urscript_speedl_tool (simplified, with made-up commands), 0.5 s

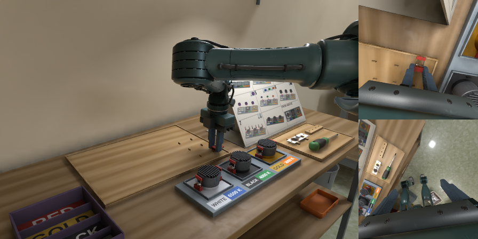R 714 136 836, 0 100 0, 100 0 -8, 110. L 124 421 830, 0 100 0, 61 0 -79, 22. Base. Camera 447, 1 37 93, 100 -1 0

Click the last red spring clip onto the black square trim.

right: speedl(in_tool([0.000, 0.000, 0.000, 0.00, 0.00, 0.00]), a=5)
right: rq_move(0)
left: speedl(in_tool([-0.010, -0.001, -0.064, 0.00, 0.02, 0.60]), a=5)
left: rq_move(219)
set_base([0.000, 0.000, 0.000])
